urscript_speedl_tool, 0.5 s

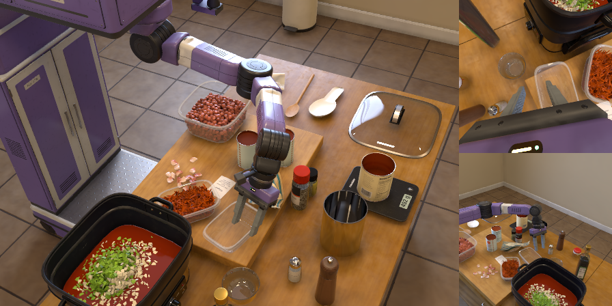R -5 1173 935, -29 93 -24, -75 -7 66, 51. Camera 1329, -3 69 72, 100 4 0

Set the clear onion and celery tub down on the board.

speedl(in_tool([0.061, 0.010, -0.155, 0.00, 0.00, 0.00]), a=5)
rq_move(0)
